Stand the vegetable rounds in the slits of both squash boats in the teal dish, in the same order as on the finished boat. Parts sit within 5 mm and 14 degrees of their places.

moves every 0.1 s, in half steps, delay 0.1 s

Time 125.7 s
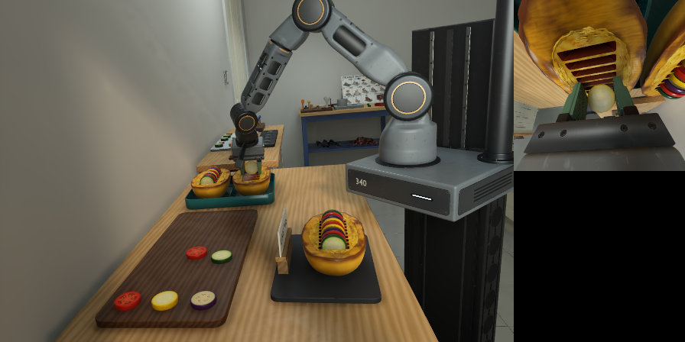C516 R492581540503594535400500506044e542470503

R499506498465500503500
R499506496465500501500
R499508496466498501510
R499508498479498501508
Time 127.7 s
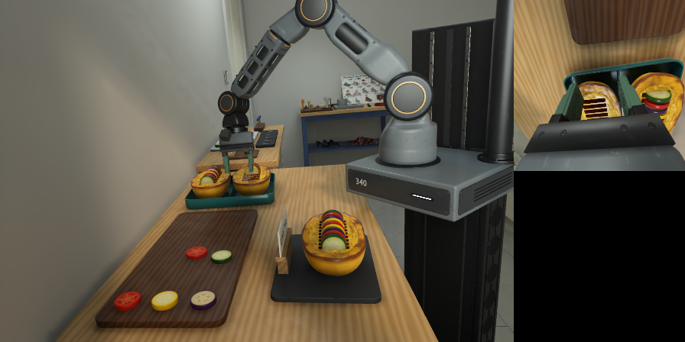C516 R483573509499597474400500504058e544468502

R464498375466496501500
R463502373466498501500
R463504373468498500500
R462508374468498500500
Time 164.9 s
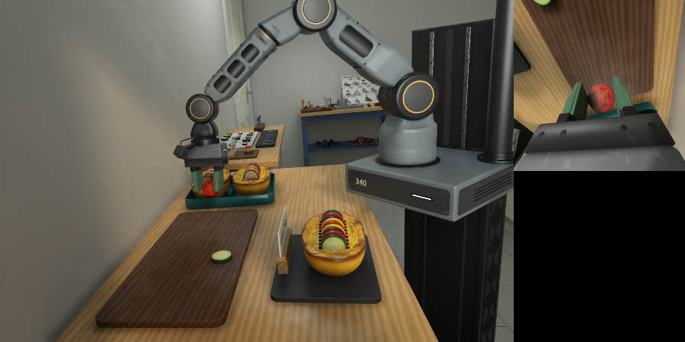C516 R468570473497599490403500522042e537472480

R553504626533490493500
R553506626533490493500
R552508624533490493500
R550512618534490495500
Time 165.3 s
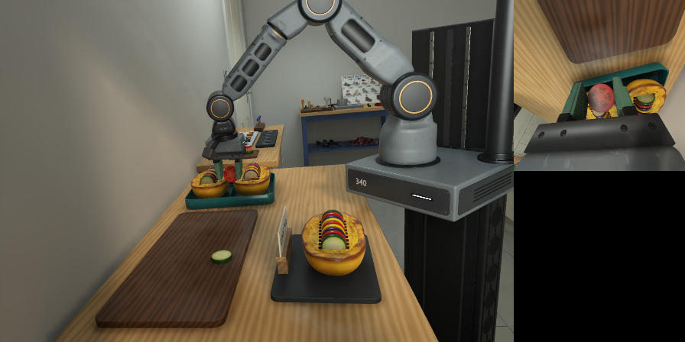C516 R480571500502599514401500515042e542467487

R544516605535490497500
R538518587532490495500
R529518566526492495500
R518516540516496499500
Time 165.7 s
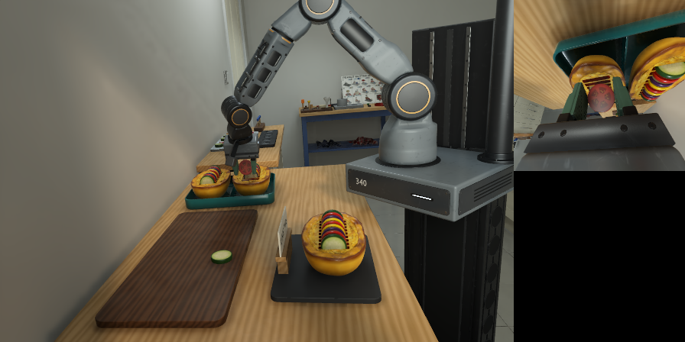C516 R489575521503593537400500507042e544466492

R510514522
R505508509
hold
hold
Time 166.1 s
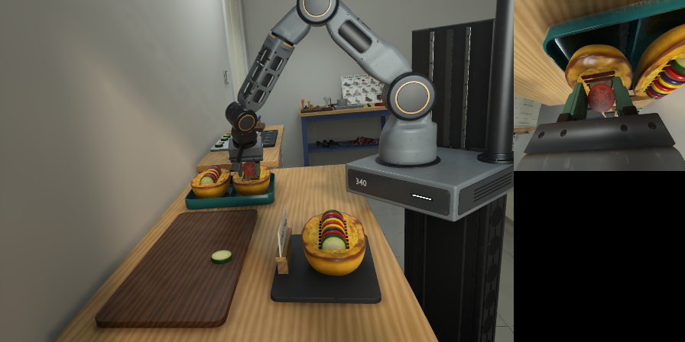C516 R491577525503591542400500506042e543467494

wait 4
R499506504
R501514508
R500516506
R500514500498500501500
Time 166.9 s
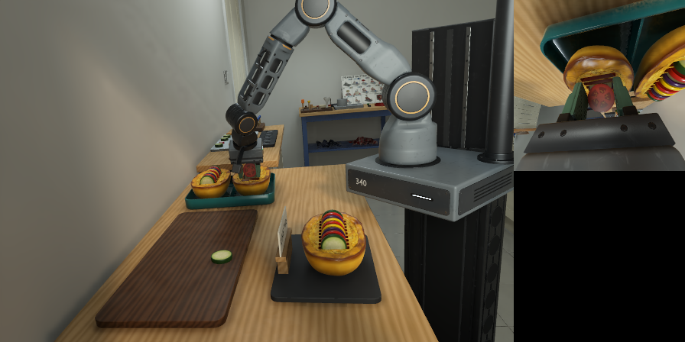C516 R491579526503591542400500507042e542468494

R499512498484500501500
R501508497469498502500
R499504498465498501500
R499504496463500502500
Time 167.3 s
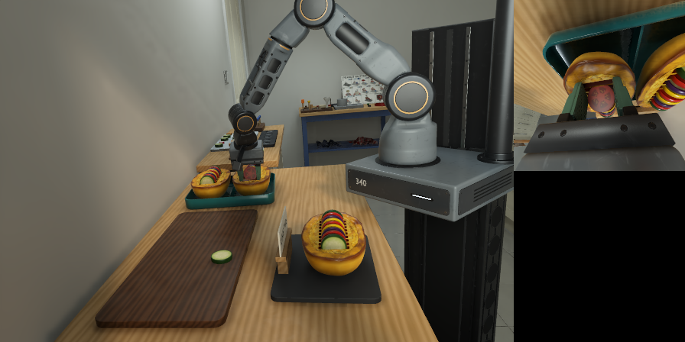C516 R491581526502596527400500506043e542469497

R499506496463500502500
R499506496465500503509
R499508498477500501500
hold
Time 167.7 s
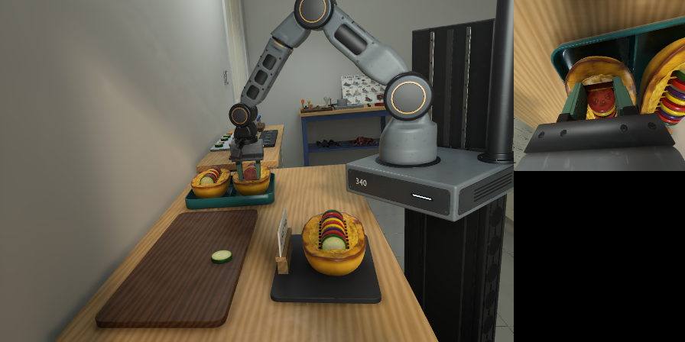C516 R491582525500600502400500506043e543469503

hold
hold
R500498500
hold
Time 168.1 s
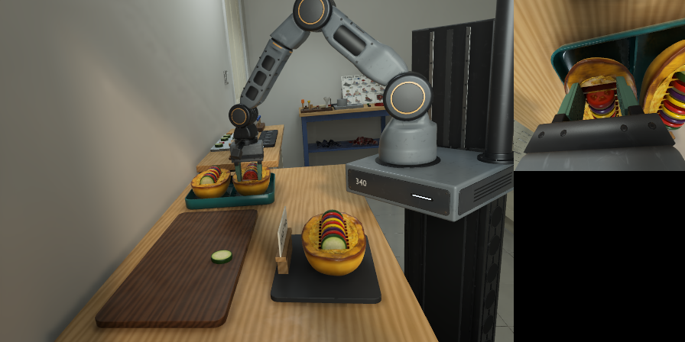C516 R491583525500600500400500506052e543470504

hold
hold
hold
hold
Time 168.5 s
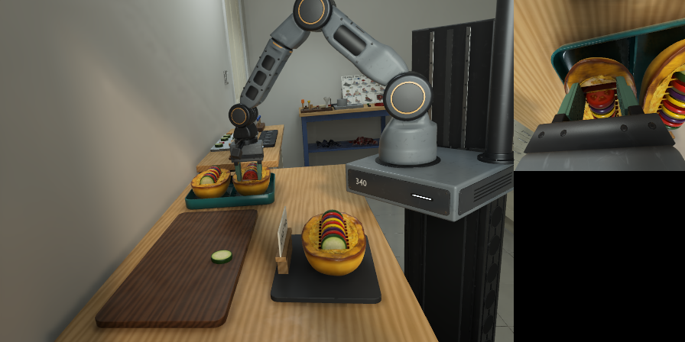C516 R491582525500600500400500506052e543470504

hold
hold
R502486499500500500507
R500470494498500501500
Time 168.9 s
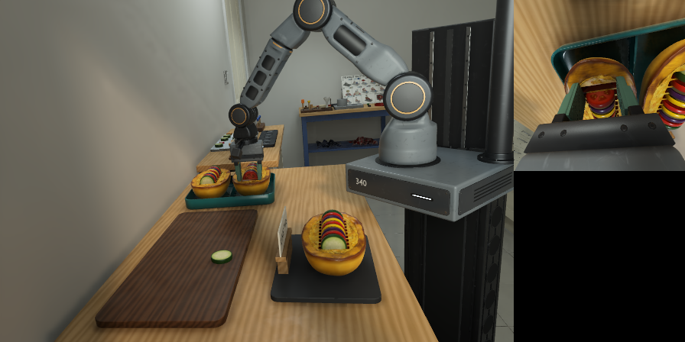C516 R491582525500600500400500506052e543470504

R494462464490500501500
R488464428481500500500
R483472394473500501500
R481482374467500503500
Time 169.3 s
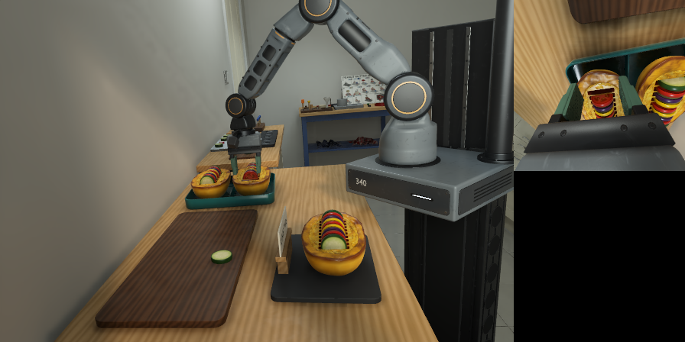C516 R489574514500600490400500506059e546466501

R480490365465500501500
R479494363463500502500
R477498362463500502500
R477502364465500501500
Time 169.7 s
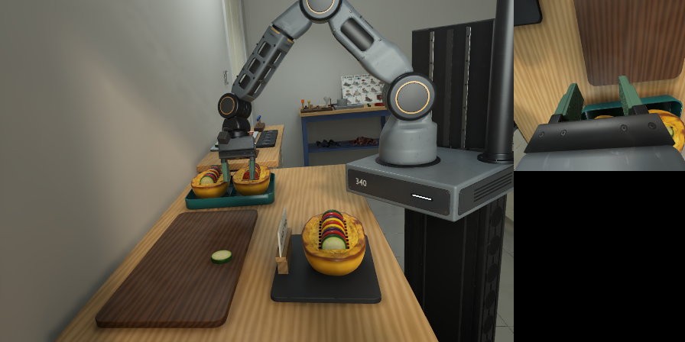C516 R484572485498593465400500506059e545466493

R478506366465500503500
R480510365463500504500
R480514365463500502500
R479520370463500502500
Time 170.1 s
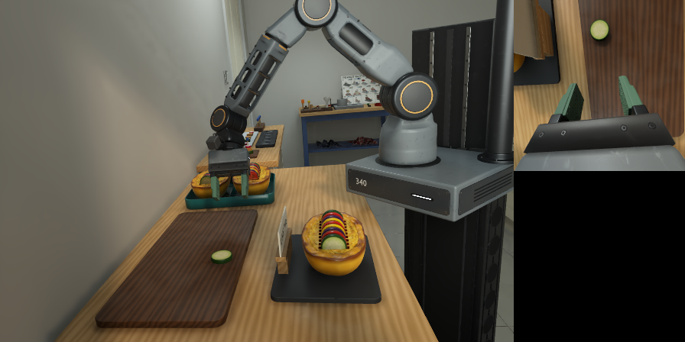C516 R480573459497583444400500506059e539470485

R481528380463500504500
R484534396465500503500
R488538420469500502500
R492540444473500501500
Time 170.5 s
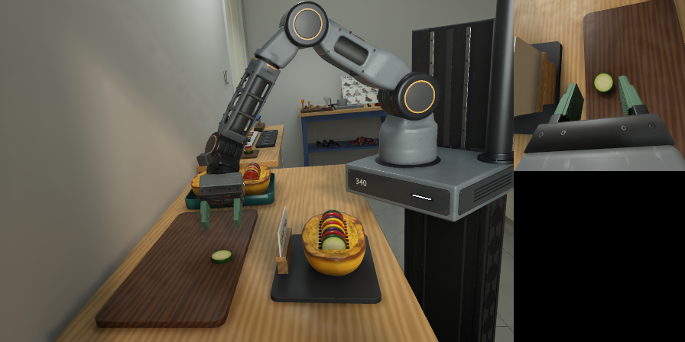C516 R476580431496563423400500506059e531480476

R494534470484500501500
R498528488492502501500
hold
R500506500
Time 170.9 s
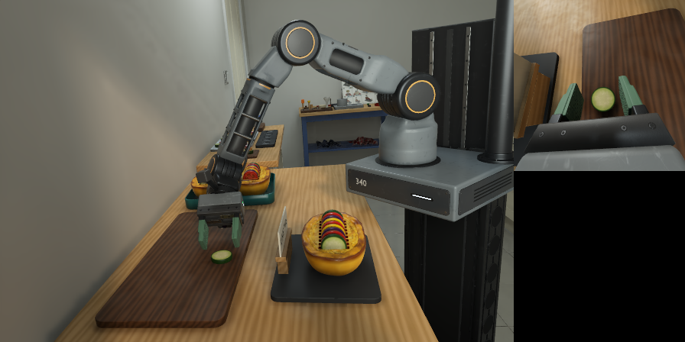C516 R475586425495555416400501506059e526490473

hold
R500500500
hold
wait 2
R499514498
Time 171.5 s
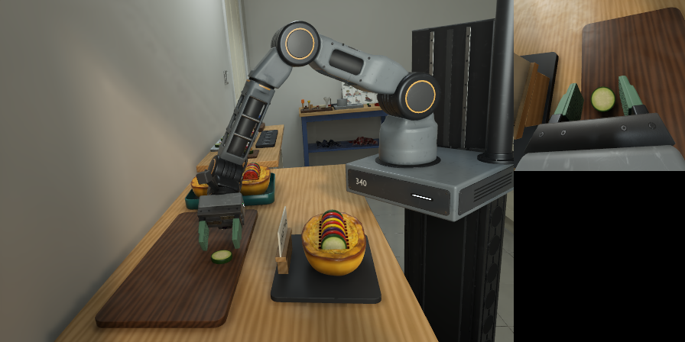C516 R475586425495554416400500506059e525490473

R497526497500500500497
R497528499
R500520500
hold
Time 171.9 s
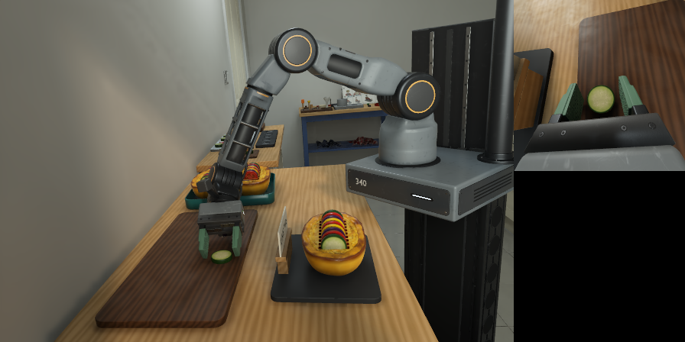C516 R475591424495554416400501506059e524493473

R502504499500498500497
hold
R500502500502500499497
hold
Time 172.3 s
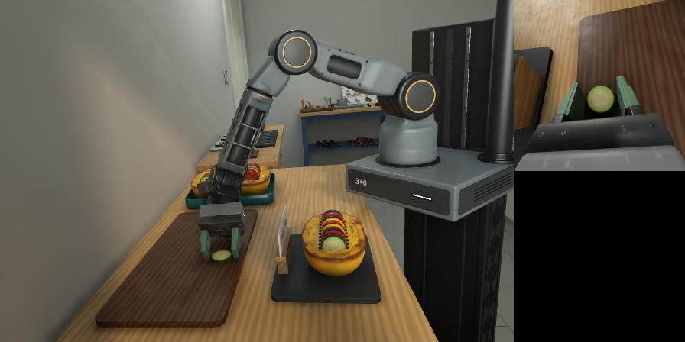C516 R474591424495554416400500506050e523494473

R502502499500500500497
hold
R500502500499500498497
hold
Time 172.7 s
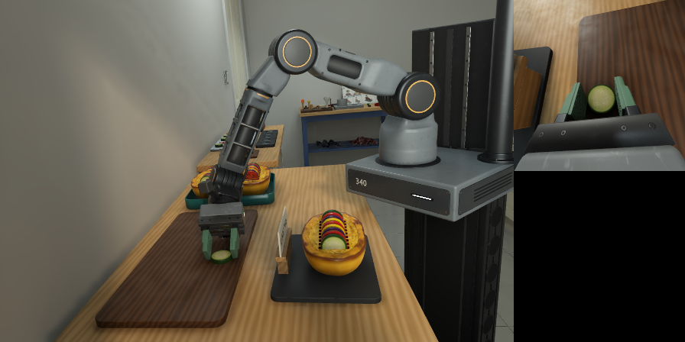C516 R475591424495554416400499506046e524494473

hold
R501490502510500499497
R503474508523500499500
R505450526533500497500
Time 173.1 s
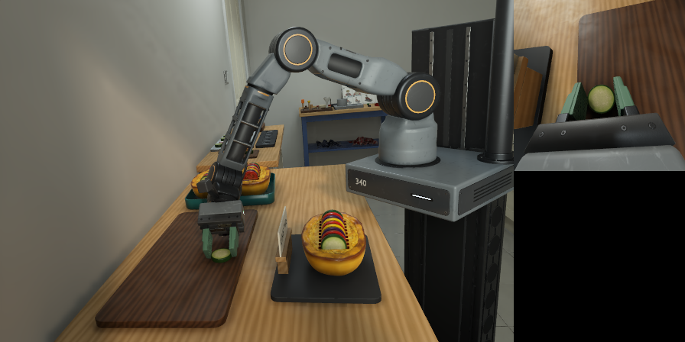C516 R474590425495558419400500506044e524493473

R508436550541500497500
R512436580544500498500
R517444606546500497500
R519460620546500497500
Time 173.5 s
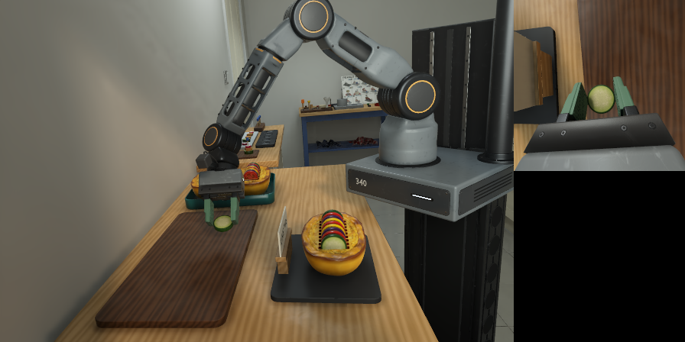C516 R477577438496580440400500506044e534477475

R519470626546500497500
R520480628545500495500
R520486628547500497500
R521492630547500497500
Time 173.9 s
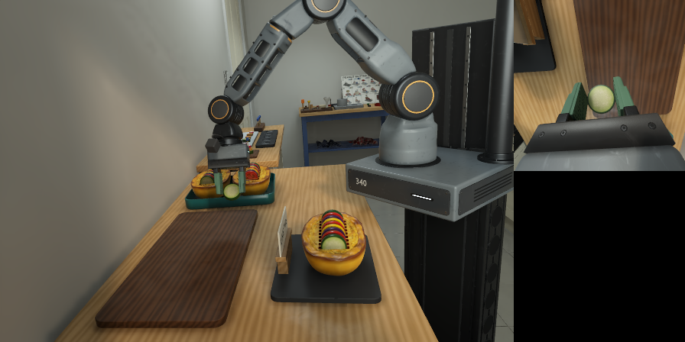C516 R481571466498596470400500506044e543467482

R521496632546500497500
R523502636547502497500
R522506634547502497500
R521512624545500495500
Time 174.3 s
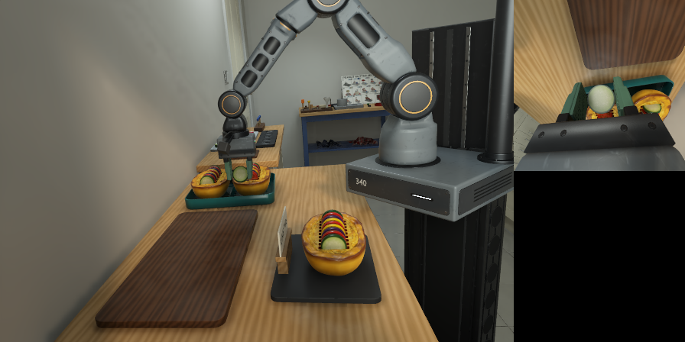C516 R486571495500600505400499506044e547463487

R519516612545500495500
R516520592543500496500
R514520571535500497500
R509520546523500499500
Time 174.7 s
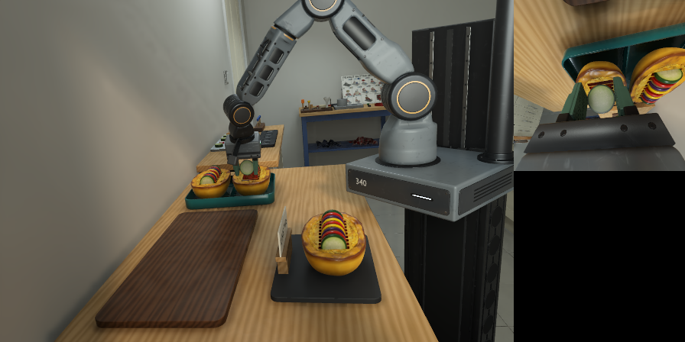C516 R490574517502594535400500506044e546465491

R504518524
R501510510504500499500
R501502504
hold
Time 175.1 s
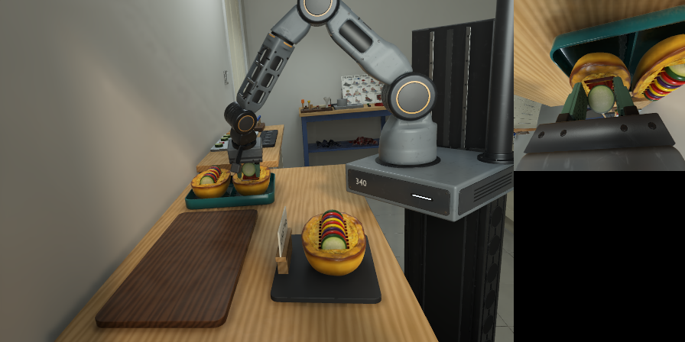C516 R490577522503591542400500506044e543467492

hold
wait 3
R499500504494500500500
R499500509488500502500
R500506506
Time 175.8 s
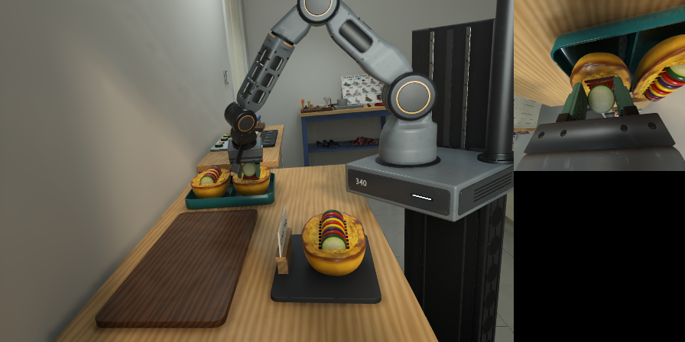C516 R491577522503591541400500506044e543467492

R501512502
R500516500
R500516500497500499500
R499512498485500501500
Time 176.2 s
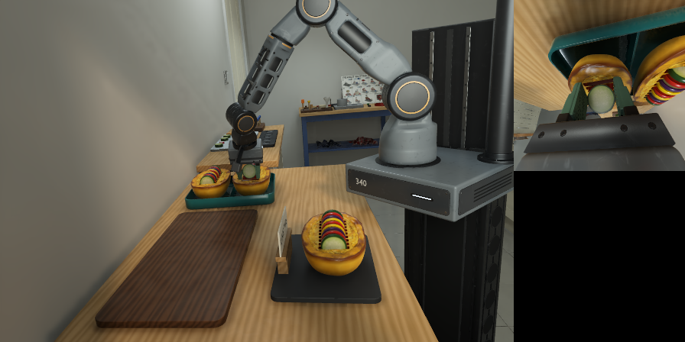C516 R491579523502593537400500506044e542468494

R499508498473500503500
R501506497469500502500
R501504496468500500500
R499504496467500503500
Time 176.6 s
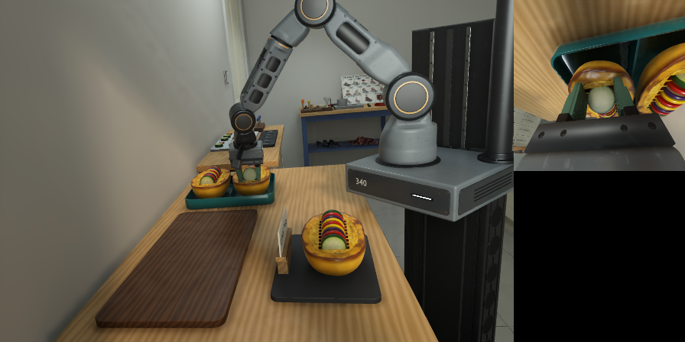C516 R491582522501598521400500506044e543468497

R499506496469500502508
R499506498482500502500
hold
hold
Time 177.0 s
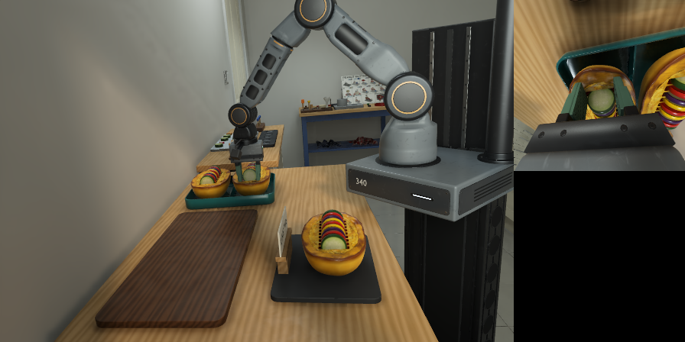C516 R490582521500600501400500507044e543469502

hold
hold
hold
hold
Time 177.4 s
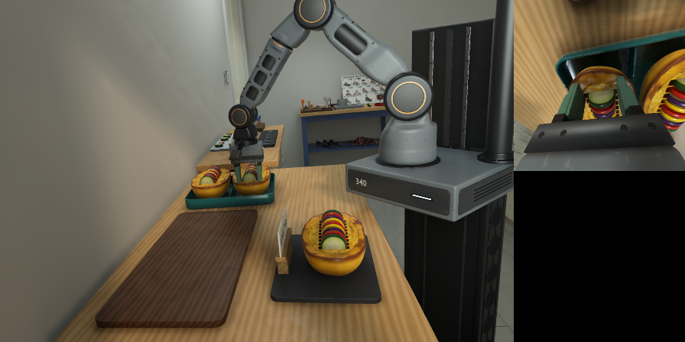C516 R490582521500600501400500507052e543469502

hold
R500490500498500501508
R500478500498500501520
R502460499
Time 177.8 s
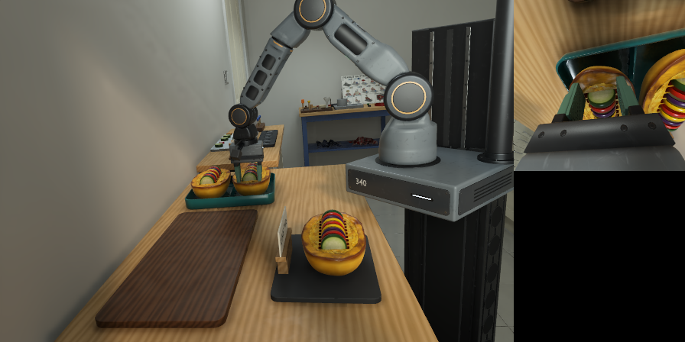C516 R490582521500600500400500506052e544469502

R506442498501500497534
R516428497
R523420494500500500534
R533422491
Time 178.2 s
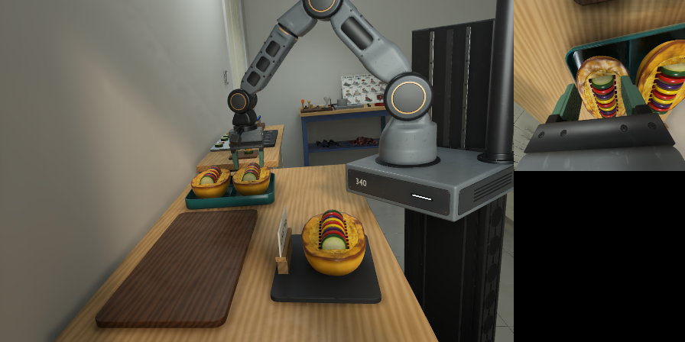C516 R492570521500600500400500507069e550463500

R541432490
R541448490
R533464493
R520482496
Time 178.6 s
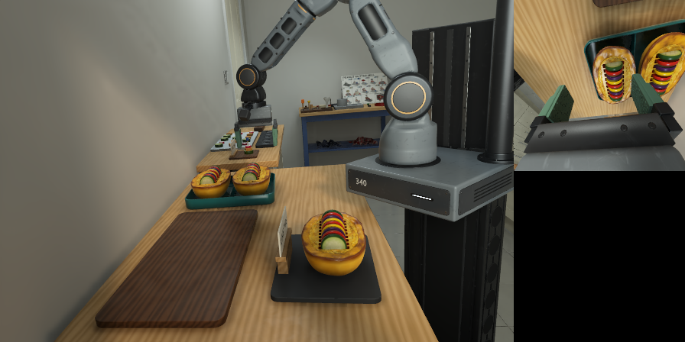C516 R500555519500600500400500507094e564454495

hold
hold
hold
hold
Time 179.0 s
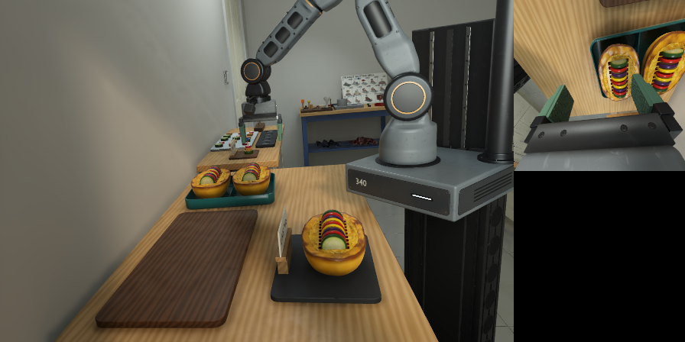C516 R503553519500600500400500507094e567453494

hold
hold
hold
hold
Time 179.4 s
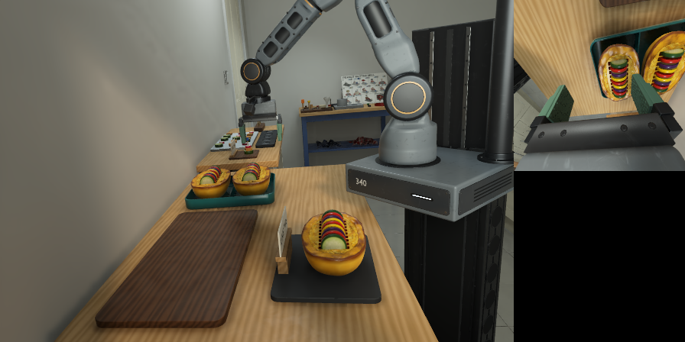C516 R503553518500600500400500507094e567453494

hold
hold
hold
hold
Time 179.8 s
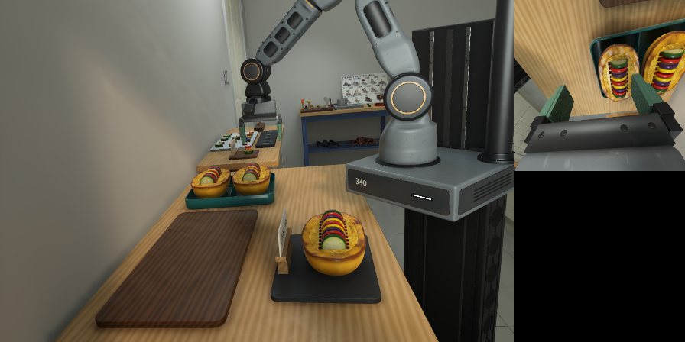C516 R503553518500600500400500507094e567453494

done
